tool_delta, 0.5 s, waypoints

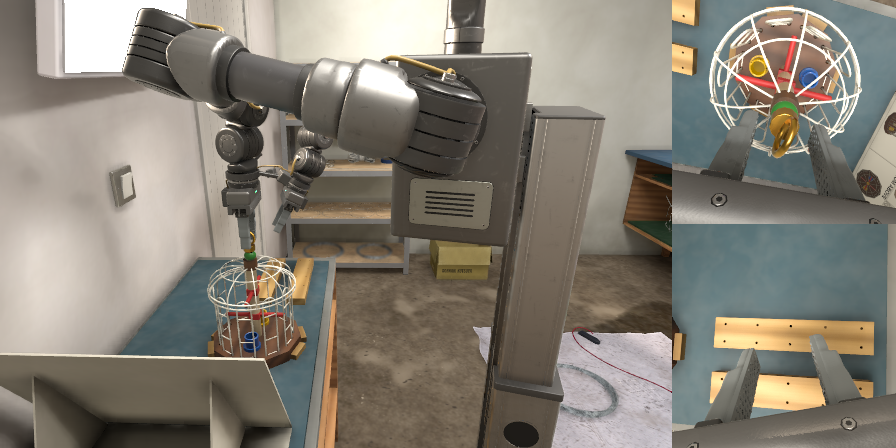R -179 431 1183, -47 87 -10, -21 0 98, 44. L -195 343 860, 0 100 0, -3 0 -100, 44. Base. Camera 1451, 0 34 94, 100 1 0

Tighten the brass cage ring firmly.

R500500500500500500500 L500500500500500367500 B500500500
